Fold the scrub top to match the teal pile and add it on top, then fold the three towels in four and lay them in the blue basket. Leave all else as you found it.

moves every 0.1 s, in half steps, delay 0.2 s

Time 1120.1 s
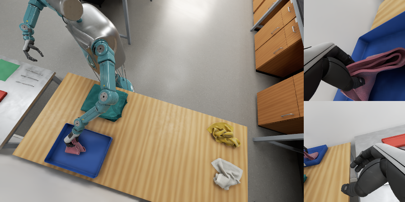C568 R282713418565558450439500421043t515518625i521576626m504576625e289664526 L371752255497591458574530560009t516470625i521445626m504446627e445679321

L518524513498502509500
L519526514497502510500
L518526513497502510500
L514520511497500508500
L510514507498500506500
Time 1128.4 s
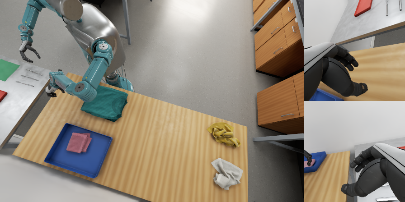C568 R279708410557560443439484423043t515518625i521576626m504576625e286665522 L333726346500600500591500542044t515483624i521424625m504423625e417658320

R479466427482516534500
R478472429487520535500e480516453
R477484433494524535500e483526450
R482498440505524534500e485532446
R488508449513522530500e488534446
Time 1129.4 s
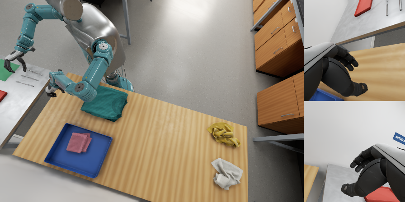C568 R269704378499577436442447438043t515518625i521576626m504576625e278677497 L333726346500600500591500542044t515483624i521424625m504423625e417658320

R550554510547484507500e509542457
R554548515546480505500e510538463
R555542521542476501500e512534467
R553534522536474499500e512530474
R547524520530474497500e511524478
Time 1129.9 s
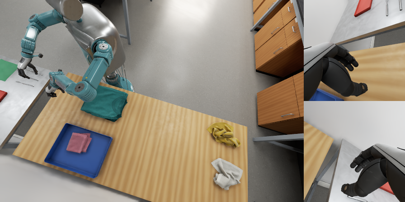C568 R280719380495596473452474416043t515518625i521576626m504576625e280688485 L333726346500600500591500542044t515483624i521424625m504423625e417658320

R537518517524478498500e509520482
R528512513517482498500e508516486
R518506509510488500500e504510491
hold
R502502501
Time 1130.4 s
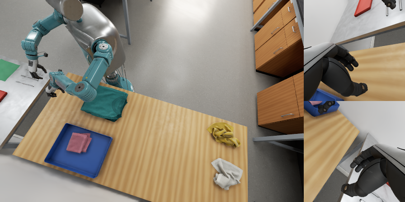C568 R292726386500600498472498404043t515518625i521576626m504576625e283695479 L333726346500600500591500542044t515483624i521424625m504423625e417658320

hold
hold
B499501502
B494506510
B486514523
R506498499500500500500 B478523537
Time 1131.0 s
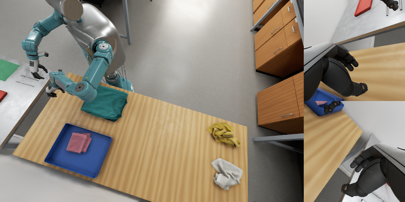C568 R294726386500600500474500403043t515518625i521576626m504576625e283695479 L334726346500600500590500543044t515483624i521424625m504423625e417658320

B470530550
B464536559
B460539565
B458541569
B457541570
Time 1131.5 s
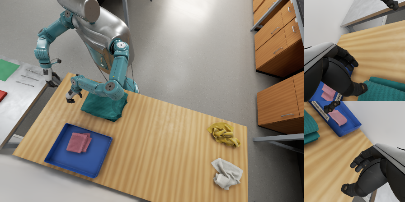C568 R328726368500600500492500400043t515518625i521576626m504576625e299695460 L375726335500600500581500558044t515483624i521424625m504423625e456658324

B459540568
B462536562
B468531553
B475525543
B483518530
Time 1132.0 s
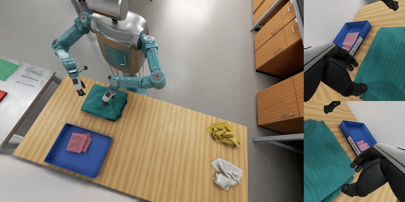C568 R384726353500600500518500402043t515518625i521576626m504576625e331695434 L437726334499600500564500577044t515483624i521424625m504423625e519658344

B491509515
B498504504
B501504501
B502509502
B501516503
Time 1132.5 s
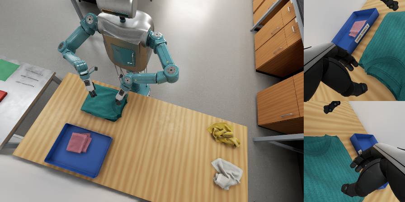C568 R400726351500600500525500403043t515518625i521576626m504576625e345695426 L455726336499600500558500582044t515483624i521424625m504423625e541658356

B501522505
B502527506
B502532507
B502537508
B502541509
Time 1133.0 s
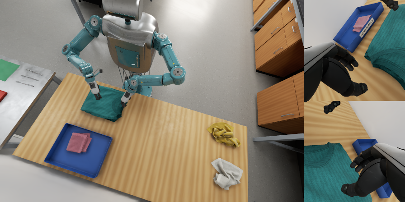C568 R412726346500600500527500404043t515518625i521576626m504576625e354695421 L467726332500600500556500583044t515483624i521424625m504423625e551658353

B503545510
B504549511
B504552512
B503556513
B504559513
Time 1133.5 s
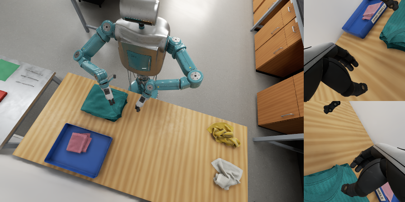C568 R440726335500600500531500405043t515518625i521576626m504576625e378695409 L496726323500600500553500585044t515483624i521424625m504423625e577658348

B504562513
B504565514
B504567515
B504568516
B505570516
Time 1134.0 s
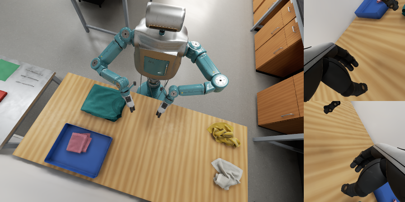C568 R480726322500600500536500407043t515518625i521576626m504576625e413695393 L536726313500600500548500587044t515483624i521424625m504423625e615658342

B505571515
B504571515
B504571516
B505571516
B505571516
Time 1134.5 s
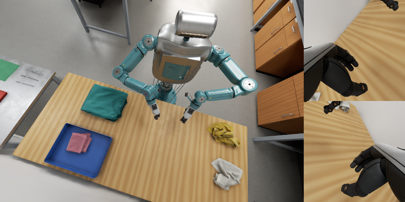C568 R526726310500600500541500409043t515518625i521576626m504576625e454695376 L582726304499600500543500590044t515483624i521424625m504423625e659658338

B504570516
B504568515
B504566514
B504563514
B504561514
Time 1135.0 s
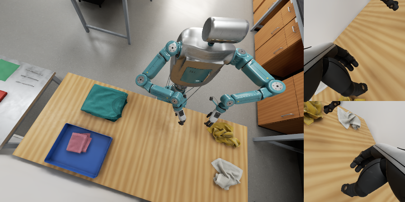C568 R572726301500600500547500412043t515518625i521576626m504576625e497695362 L629726299499600500537500593044t515483624i521424625m504423625e703658337

B504558513
B504555512
B504551511
B503547510
B503543510
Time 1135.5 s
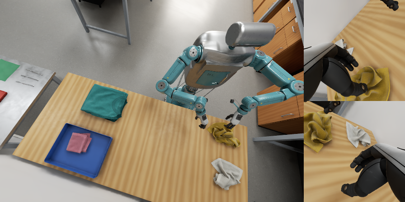C568 R611726295500600500551500414043t515518625i521576626m504576625e533695352 L668726296499600500533500595044t515483624i521424625m504423625e741658338

B503539509
B502534508
B502529506
B502524505
B501519504
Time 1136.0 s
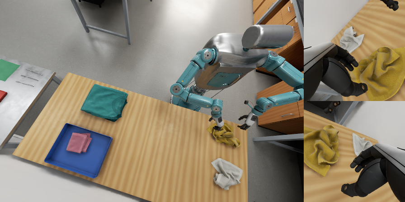C568 R637726292500600500554500416043t515518625i521576626m504576625e559695346 L694726295499600500529500596044t515483624i521424625m504423625e767658340

B501514503
B501508502
hold
hold
hold
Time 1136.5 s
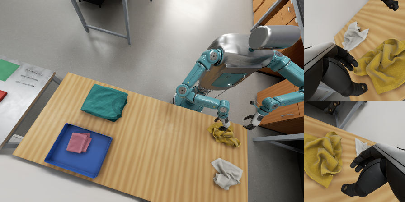C568 R647726291500600500555500417043t515518625i521576626m504576625e570695344 L704726295499600500528500596044t515483624i521424625m504423625e778658341

hold
hold
R501506498500506500500t500502500i500498500m500499500 L502506497500498500500t500499500i500501500m500501500
R505514496500514500500t500506499i500495499m500498499 L504514495500496500500
R509524494500520500500t500502500i500498500m500499500 L508526493500494500500
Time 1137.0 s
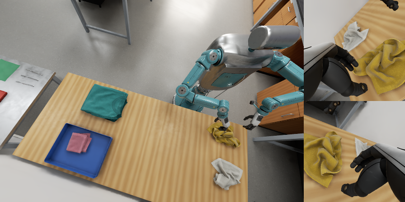C568 R646726291500600500555500416043t515518625i521576626m504576625e570695344 L703726295500600500528500596044t515483624i521424625m504423625e778658341

R510532493500526500500m500499500 L509534492500492500500
R508538493498528499500 L507538490498492499500
R509540494497528500500 L507538490498492499500
R509540494499530502500 L507540490499490502500
R510540493500530500500 L507542490499490502500
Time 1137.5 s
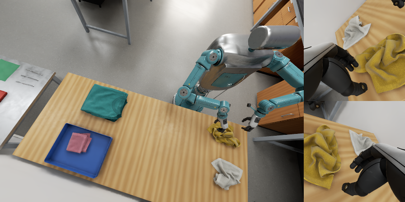C568 R648734289500600499535499406039t515520625i521574626m504574625e574700344 L705734292500600500522500598042t515482624i521425625m504424625e777663340

R510544493500528500500 L506544489498492499500e488522493
R509546494500528500500 L504544491498492499500e488522493
R509548494498528499500 L504548491500492500500e486530495
R508550493497526500500 L506552492500492500500e488532496
R509552494499524502500 L503552492500492500500e485530496
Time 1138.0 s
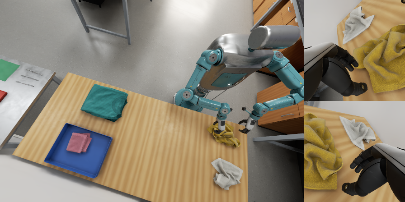C568 R651746288500600499509499400039t515520625i521574626m504574625e583708345 L707746290500600499514501599042t515482624i521425625m504424625e774670339

R509550494500522500500 L502550494500494500500e485530496
R506542495500518500500 L502540494499496502500
R504530498500514500500 L501530496499496502500
R503514500 L500514497
hold
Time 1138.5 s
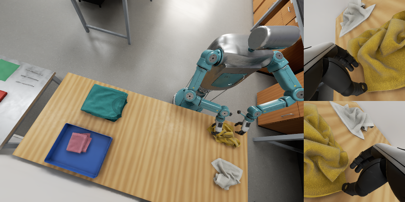C568 R653758286500600499488499401039t515520625i521574626m504574625e591714347 L707759288499600499508501600042t515482624i521425625m504424625e771678338

hold
R500500500
R500502500 L500502500
R497506500500504500500 L500506500
R497510500500508500500 L498508499
R499514502499510502500 L498514499498500499500
R499518504499514502500 L498518499
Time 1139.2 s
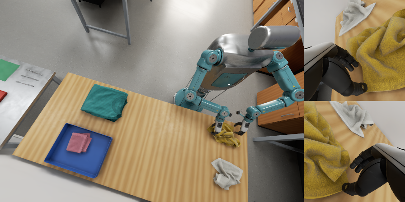C568 R653760286500600499485499401039t515520625i521574626m504574625e592715347 L707760288499600499507501600042t515482624i521425625m504424625e770679338

R498520503498514499500 L498522499
R499522502498512499500 L497522500
R500522500500508500500 L498520499
R500520500 L500520500
R501516498 L500518500
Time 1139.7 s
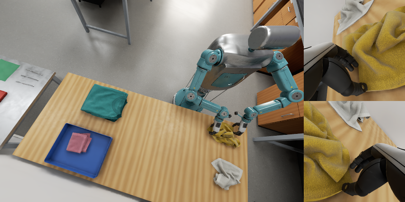C568 R653765287500600498474498403039t515520625i521574626m504574625e595718349 L707765287500600498507502600042t515482624i521425625m504424625e769683338

R501512498e501496498 L500512500
hold
R500504500
Lt500499500
hold
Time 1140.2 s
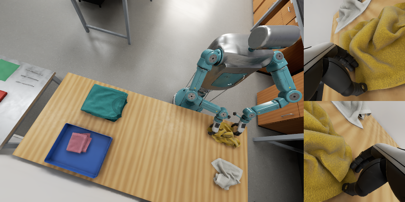C568 R653768287500600498473498404039t515520625i521574626m504574625e596718349 L707768287500600498507502600042t515482624i521425625m504424625e768685338

Rt501503500i500496500m500497500 Lt500497500i500502500m500503500
R500504500499500502500t501505500i500494500m500495500 L500504500t500495500i500505500m500505500
R500506500497500500500i500494500m500495500 L500506500m500505500
Rt500505500i500493500m500495500 Lt500495500i500505500m500505500
Rt500505500i500493500m500495500 Li500505500m500505500
Rt500505500i500493500m500495500 Lt501495500i500505500m500505500
Rt500506500i500493500m500495500 Li500505500m500505500
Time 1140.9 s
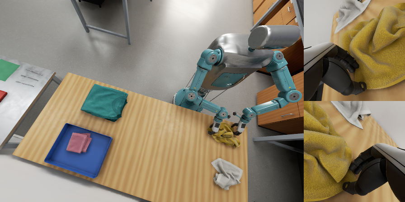C568 R653768287500600497473497404030t515523625i521568626m504569625e596718349 L707769287500600498507502600035t515479624i521429625m504430625e768685338

Rt500506500i500493500m500495500 Lt501495500i500505500m500505500
Rt500507499i500492499m500495500 Lt500495500i500505500m500505500
Rt500507499i500492499m500495500 Lt500494500i500505500m500505500
Rt500507499i500493499m500495500 Lt500494500i500505500m500505500
Ri500494500m500495500 L503506500t500494500i500506500m500505500
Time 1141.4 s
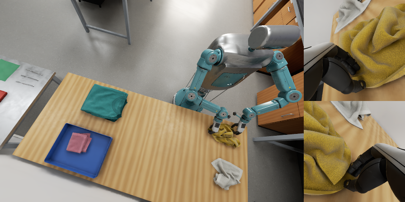C568 R653768287500600497473497404016t515528625i521558626m504561625e596718349 L707769287500600498507502600024t515476625i521436626m504437625e767685338

Rt500505500i500494499m500495500 Lt500494500i500506500m500505500
Rt500505500i500494499m500494500 Lt500493500i500506500m500506500
Rt500504500m500494500 Lt500493500i500506500m500506500
Rt500501499i499498499m500494499 Lt500493499i500507499m500506499
Rt500504499i499497499 Lt500492499i500507499m500506499
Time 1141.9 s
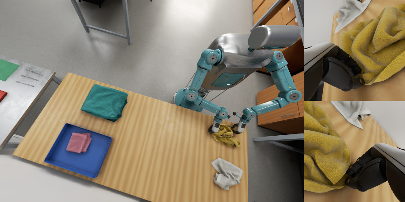C568 R653768286500600497473497404005t515533625i522551626m504555626e596718349 L707768287500600498507502600010t515469625i521443626m504445626e768685338

Rt501510498i499494498 Lt500492499i500507498m500505499
Rt501515496i499491496m501496497 Lt501495499i499503499m500501500
Rt502519495i499489496m501495497 Lt501489496i499507497m501504498
Lt502483494i498511496m501506497
Lt502482494i499512496
